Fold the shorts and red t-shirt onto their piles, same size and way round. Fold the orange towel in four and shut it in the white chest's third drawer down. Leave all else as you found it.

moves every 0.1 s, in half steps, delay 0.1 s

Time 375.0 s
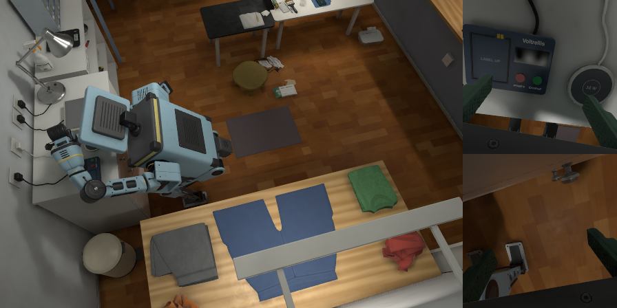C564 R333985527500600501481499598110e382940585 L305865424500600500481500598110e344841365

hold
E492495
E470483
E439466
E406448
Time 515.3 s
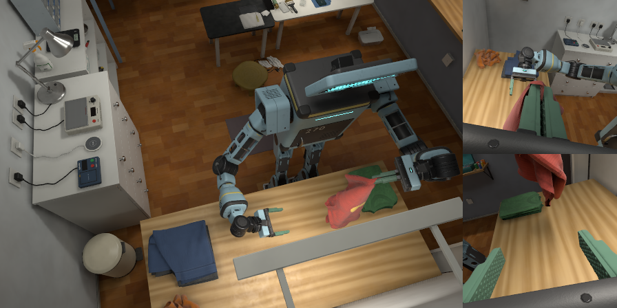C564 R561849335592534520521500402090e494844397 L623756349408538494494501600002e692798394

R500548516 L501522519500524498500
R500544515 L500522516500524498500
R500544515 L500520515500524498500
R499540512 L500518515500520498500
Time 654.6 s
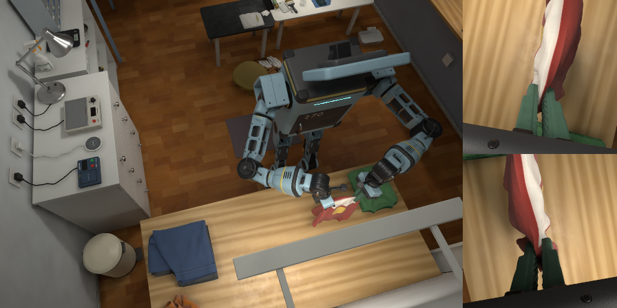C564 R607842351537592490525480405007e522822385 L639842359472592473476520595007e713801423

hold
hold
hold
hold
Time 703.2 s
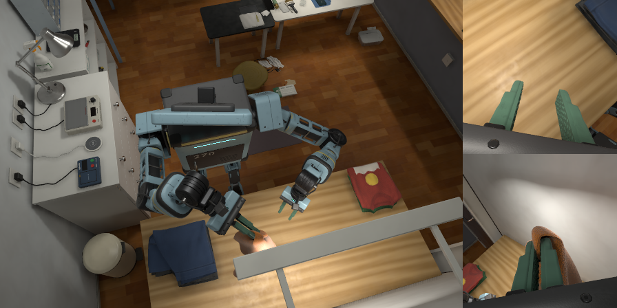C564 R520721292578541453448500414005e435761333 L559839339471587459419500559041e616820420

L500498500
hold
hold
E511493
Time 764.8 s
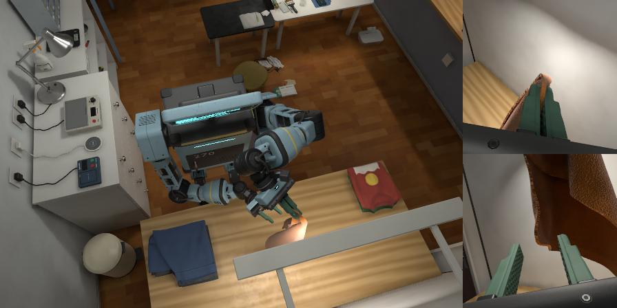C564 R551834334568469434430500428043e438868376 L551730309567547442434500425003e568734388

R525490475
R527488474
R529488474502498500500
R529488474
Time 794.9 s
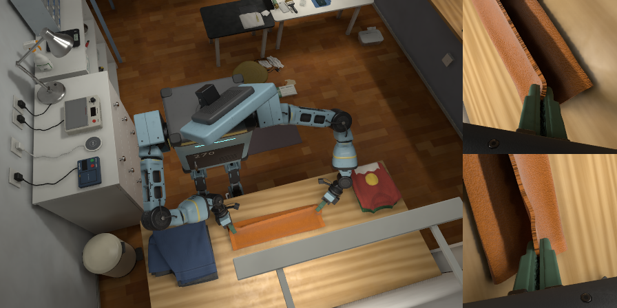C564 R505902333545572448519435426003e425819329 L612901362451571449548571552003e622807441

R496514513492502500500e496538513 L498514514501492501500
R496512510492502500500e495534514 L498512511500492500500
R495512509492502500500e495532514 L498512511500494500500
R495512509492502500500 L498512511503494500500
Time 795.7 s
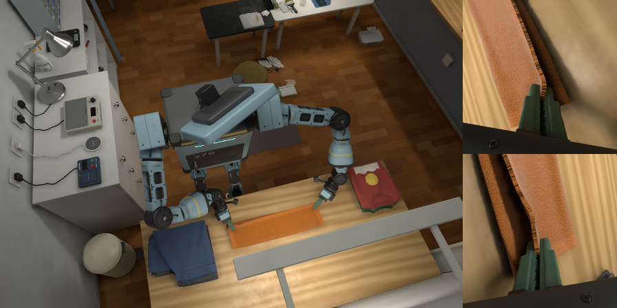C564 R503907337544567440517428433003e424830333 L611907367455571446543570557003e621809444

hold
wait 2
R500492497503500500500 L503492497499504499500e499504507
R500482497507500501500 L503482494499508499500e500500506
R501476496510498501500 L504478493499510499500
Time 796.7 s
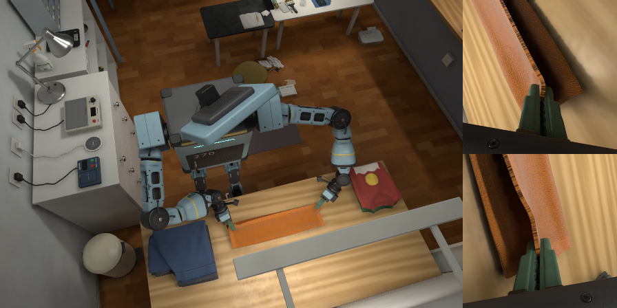C564 R504900336544572446518434427003e422824330 L611900365451571449549571551003e621807445

R501464499514498502500 L503466494497516497500
R501462501514498502500e492454488 L501462499496516499500
R502462504517498502500 L501460501496516499500
R500460506519498504500 L500458503497516497500
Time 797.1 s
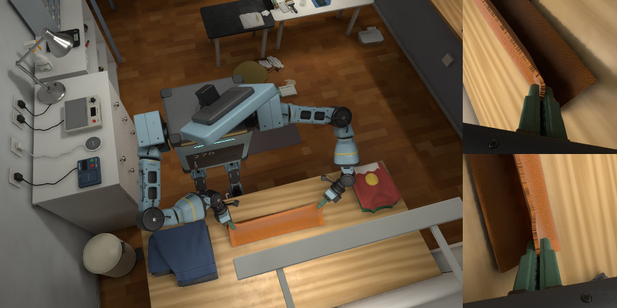C564 R504893336544578455520443421003e419816328 L612893363446570454555571544003e622805445

R499460504519500504500 L500458503497516497500
R499456504519500504500 L500456503497518497500
R502454507519498504500 L499456504497518497500
R500454506519498504500 L499454504496518499500
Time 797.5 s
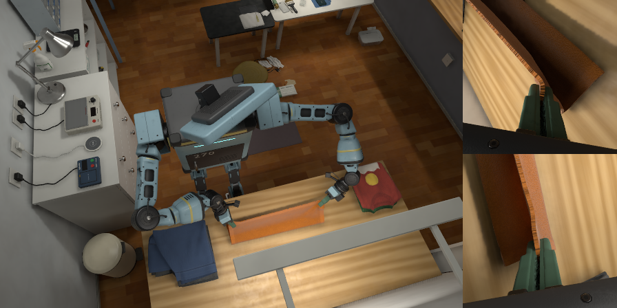C564 R504884337543584466522454414003e417807326 L612884364442571459561571535003e622802447

R500454506519500504500e494448495 L499454507496518499500
R500454506519500504500 L499452507496518496500
R502452507519498504500 L499452507496516496500
R499454510519498504500 L498452509496516499500
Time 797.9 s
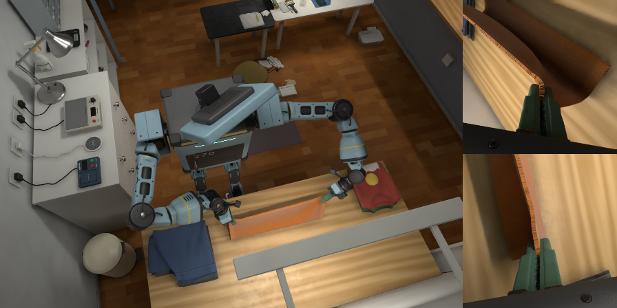C564 R504874338542588478523466409003e415796325 L611874365439571464567570525003e622799449

R499454510516500504500 L498452511496516499500
R496454513514500502500 L496454513496516499500
R496454516511500502500 L498454514494516497500
R495456517511500502500e492466503 L498454517494514497500
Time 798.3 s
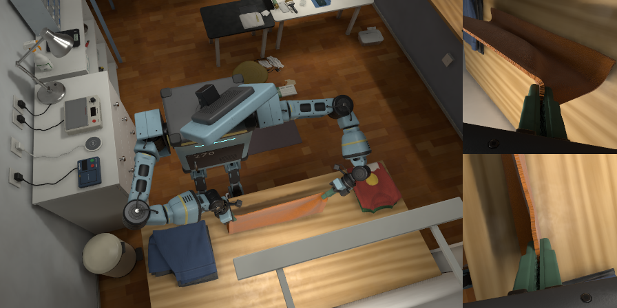C564 R504864340540591489524478405003e413789325 L611864367436570469570570515003e622797452

R496456519511500502500 L496454519496514499500
R495456520513500504500 L495456520496514499500
R494460521513500504500 L495458520496514499500
R494460519511500502500 L496460519496514499500
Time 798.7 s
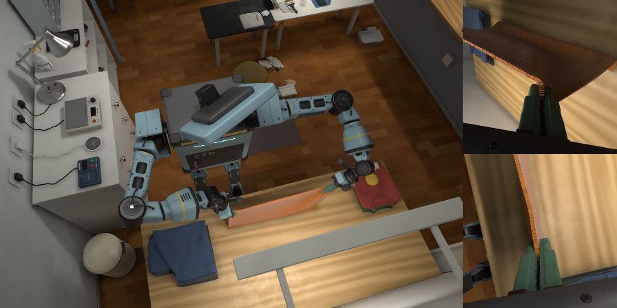C564 R504854344539592496524486404003e411782325 L610854371434570473572569505003e621794456

R494464519510500501500 L496462519496512499500
R495464517509500502500 L495464517496510499500
R495466517506500503500 L496466519497508497500
R495468517506500503500 L498468517499508499500
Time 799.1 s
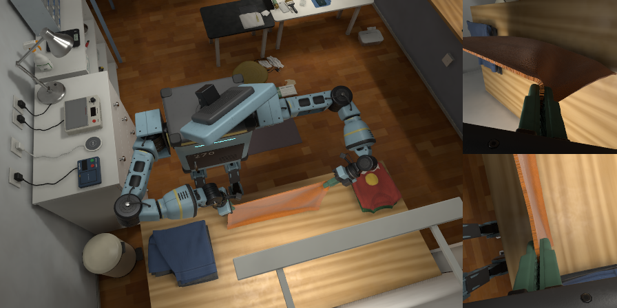C564 R503846348538592503524493403003e410779326 L609846375433570477573568497003e620791459

R495470517506500503500e496480504 L498470517497506500500
R494474516e496480504 L496472516497506500500
R495476517504500501500e496484504 L496474516497506500500
R495480514504500501500e496490502 L498478514499506499500
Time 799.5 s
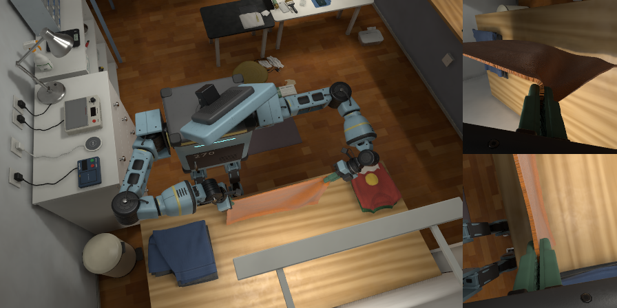C564 R502839352537593506524497403003e409775327 L608839379432570479573568492003e619789463

R495480512504500501500e497490503 L499480513499504499500
R496490507 L500490508
hold
hold
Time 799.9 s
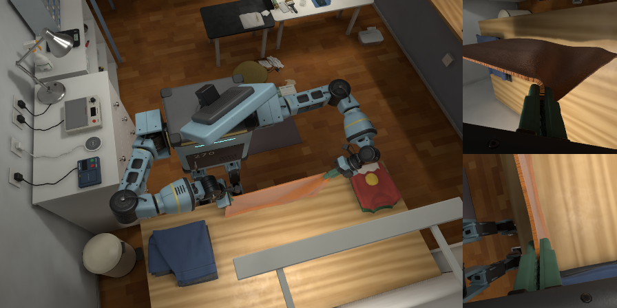C564 R501835355537593508524499403003e408773328 L607835382432571480573567489003e618788465

R500500500
hold
hold
hold
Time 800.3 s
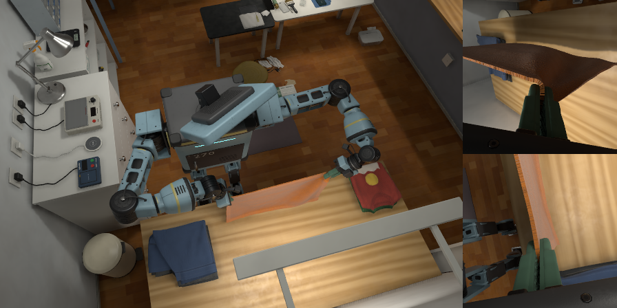C564 R501835355537593508524499403003e408773328 L607835382432571480573567489003e618788465

hold
hold
hold
hold
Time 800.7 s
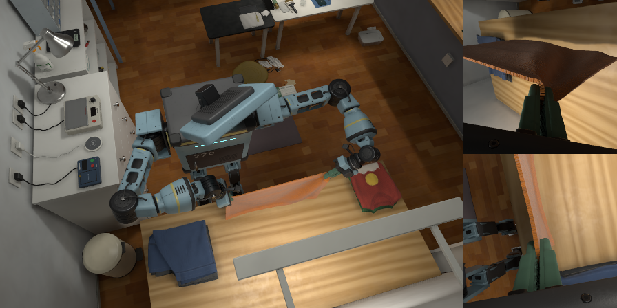C564 R501835355537593508524499403003e409773328 L607835382432571480573567489003e618788465

hold
hold
hold
hold
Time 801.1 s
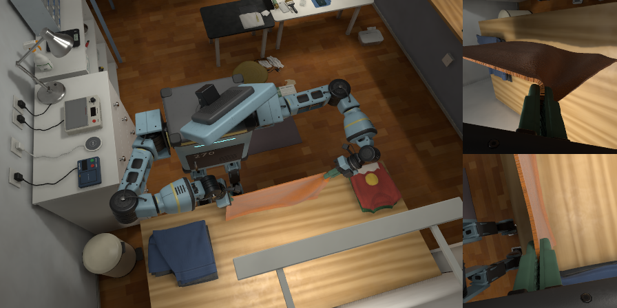C564 R501835355537593508524499403003e409773328 L607835382432571480573567489003e618788465

hold
hold
hold
hold
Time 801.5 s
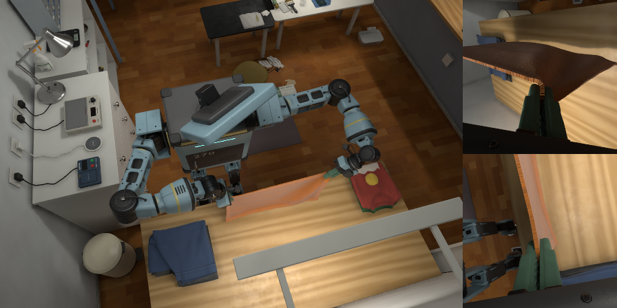C564 R501835355537593508524499403003e409773328 L607835382432571480573567489003e618788465

hold
hold
hold
R500506497 L500504497
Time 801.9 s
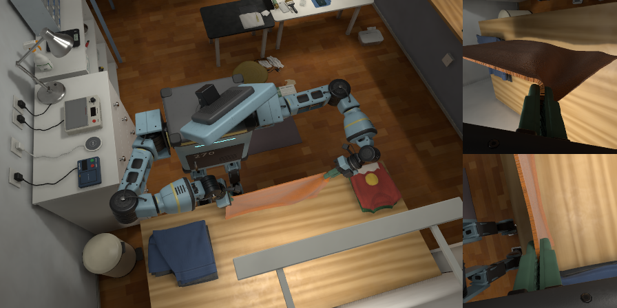C564 R501835355537593508524499403003e409773328 L607835382432571480573567489003e618788465

R500510494 L500510494
R501514493 L501514493
R501514493 L502514491
R501514493 L501514490500500500500
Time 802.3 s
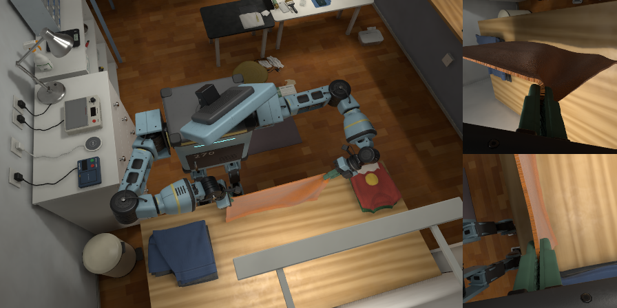C564 R501837354537593508524499403003e409774327 L607837381432571480573567489003e619789464

R501512493 L500514492
R502514491501500501500 L501514490500498500500
R502514491 L501514490
R502514489 L502514489
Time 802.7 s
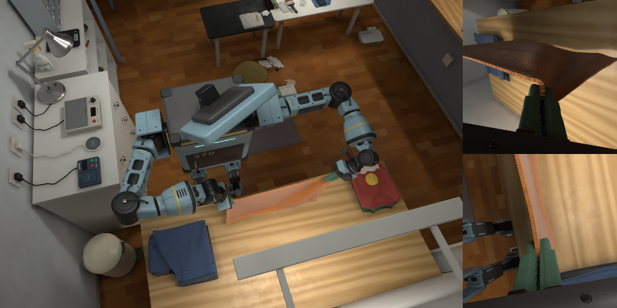C564 R502840352536593508524499403003e409776327 L607840379432570480573568490003e619790462

R504512487 L501512487501500501500
R504512487 L502512486501498501500
R504510487 L505510486
R504510484 L504510484501498499500
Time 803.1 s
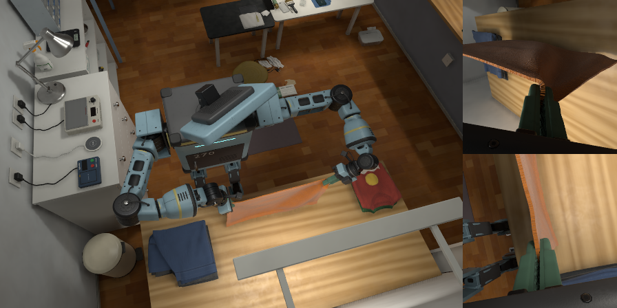C564 R503843350536593509524500403003e409778326 L607843376432570479573568492003e620791459

R504510484 L505510483501498499500
R504510481 L505510480501496501500
R505508480 L505508480501496501500
R506508479 L506508479
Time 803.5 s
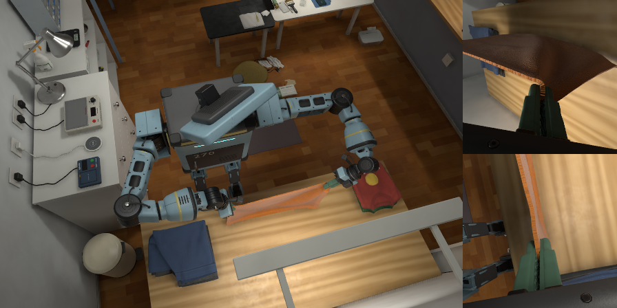C564 R503845346536593509524500403003e410780326 L608845372432570479573568494003e621793456

R505508477 L506508479500496500500
R505510477 L505510477501496501500
R505510477e503504500 L505510477503496500500
R508510477e504504498 L506510476503496500500
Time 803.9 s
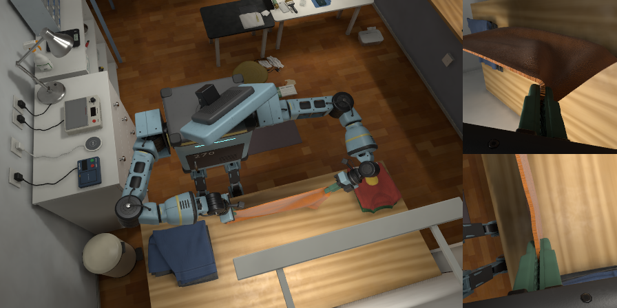C564 R505847341536593509524500403003e410782326 L610847368432570477572569497003e622795452

R506508476e504506498 L508508477
R506510479e503510497 L505510477501496501500
R506508476e504508498 L506508476501494501500
R505510477503500500500e504510498 L506510476503494500500
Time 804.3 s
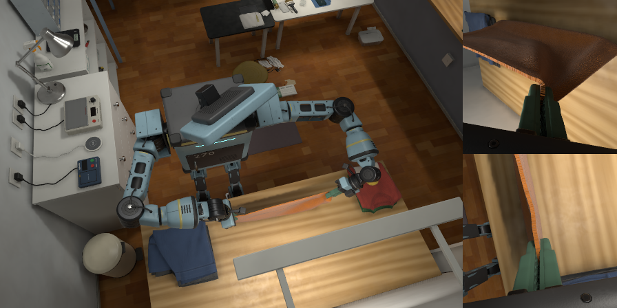C564 R506849336536593509524500403003e411783325 L611849363433570477572569500003e622797447

R506510476 L506510476503494500500
R506510476 L506510476
R508510477 L506510476501494501500
R508510477 L506510476503494500500e500502476
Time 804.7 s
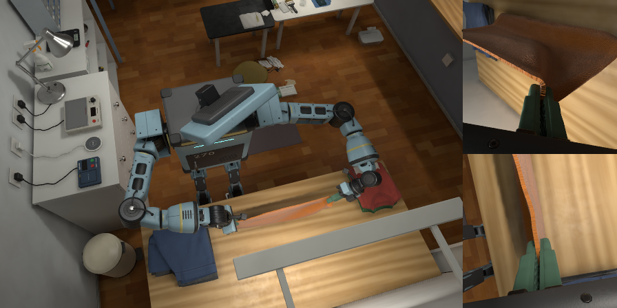C564 R507851331536593510524501403003e412785325 L612851357433570476572569504003e622800442

R506512476 L505512477503494500500
R505512477 L506510476501494501500
R505512477 L506514479503494500500
R506512479 L506514479503494500500
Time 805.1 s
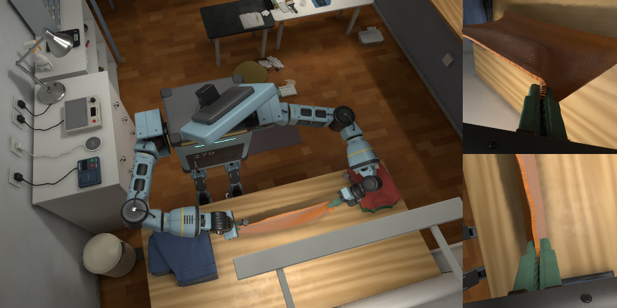C564 R508854326536593510524501403003e413788325 L613853352434570474571570508003e622801438

R505514480 L505514480503494500500
R505516480499500499500 L504516481503494503500
R505516480 L505516480501494501500
R505518483 L505518480501494501500
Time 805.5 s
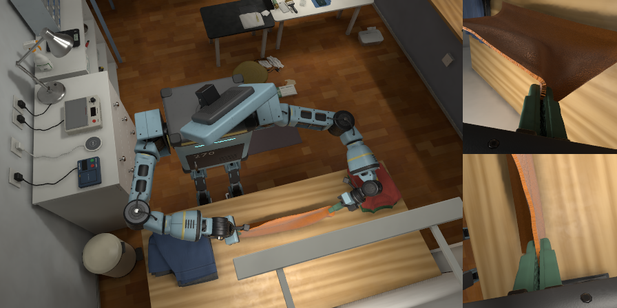C564 R510857321536593509524500403003e415790325 L614857348434570473570570512003e622803433

R505520483499500501500 L506518481503494500500
R505520483497500500500 L505520483503494500500
R504518481 L502520483503496500500
R505518483 L504520484501496501500
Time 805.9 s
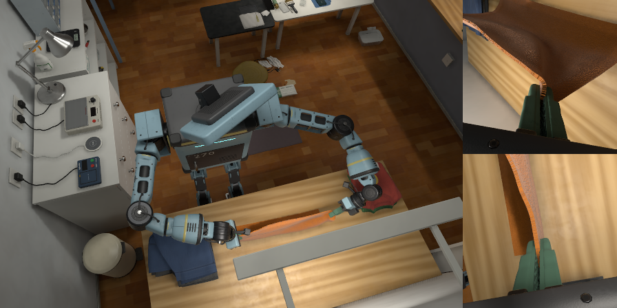C564 R511861318536593508524498403003e416793325 L615860344435570471569570516003e621805429

R505518483500500500500e510506501 L505518483501494501500
R504518484 L505518483503494500500
R504516484499500499500 L504518484503494500500
R504518484497500500500 L504518484501494501500
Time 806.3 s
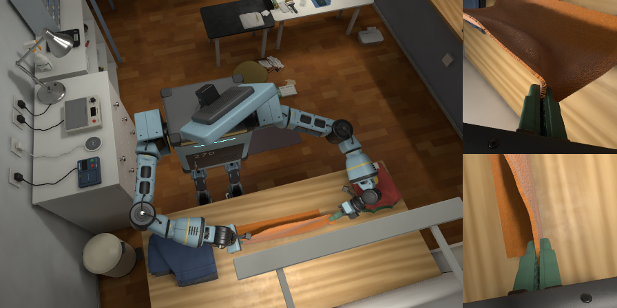C564 R512865314537593507525498403003e418795325 L616865340436570470568571519003e620807425

R504518484497500500500 L504516484501496501500
R505516486 L504516484501496501500
R504516487499500499500 L504516484503496500500
R504516484496500499500 L505516486501494499500
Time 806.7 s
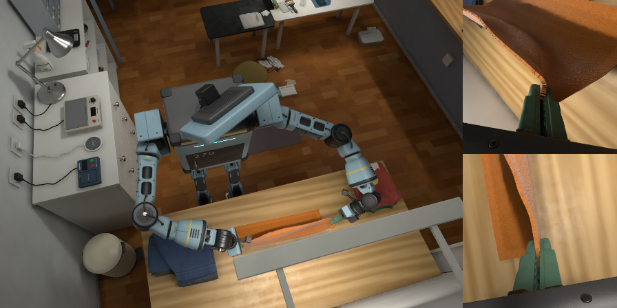C564 R512869311537593506525496403003e420798325 L617868337436570469567571522003e619810421

R502516486 L504514487
R504514487 L502514489501496501500
R504514487499500499500 L504514487501496501500
R502514489 L504514487501496501500
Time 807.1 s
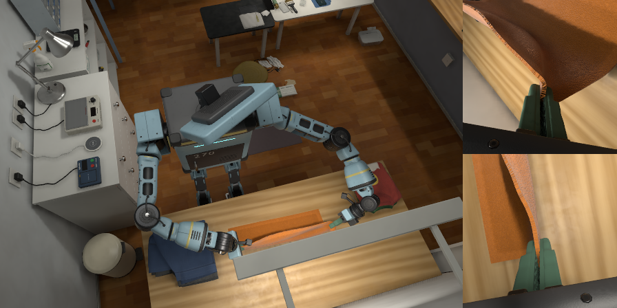C564 R513872308537593504525494403003e421800325 L618872334437571467566571524003e618812417

R502514489497500500500 L502514489500496500500
R504512490497500500500 L502512489500496500500
R504512490497500500500 L501512490
R502512491 L502512491501496501500
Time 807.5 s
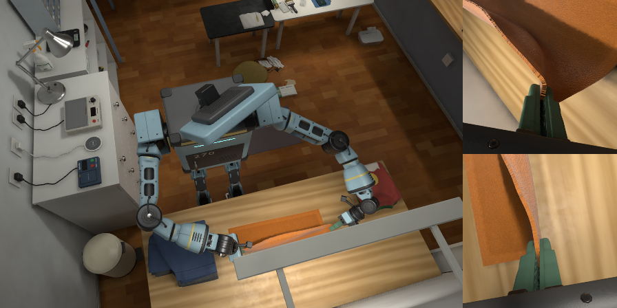C564 R514875305538593502525492403003e423802325 L618875331438570466566571526003e616813414

R502510491499500499500 L502512491
R502510491 L502510491
R501508493499500499500 L501508493501498499500
R500506497 L501506496
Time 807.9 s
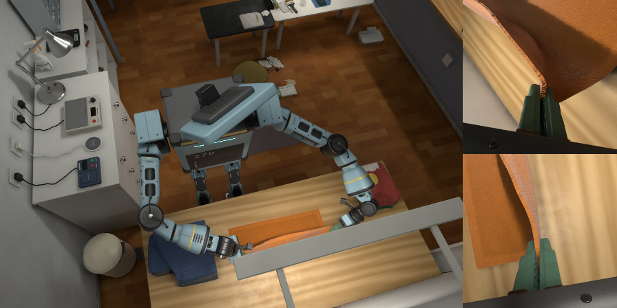C564 R514877303538592501525491404003e423804326 L619877329438570465565571528003e615815411

hold
R500500500
hold
hold
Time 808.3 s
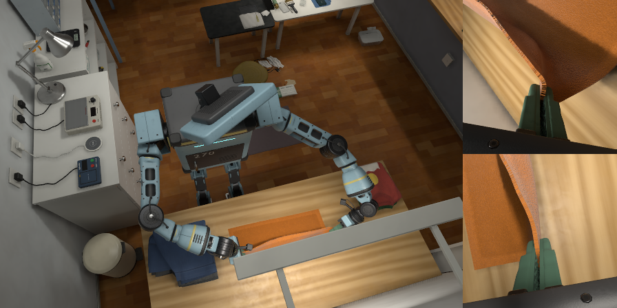C564 R514878303538592501525490404003e424804326 L619878329439571465565571528003e615815411

hold
hold
hold
hold
R497502503497500500500 L502502504501498501500
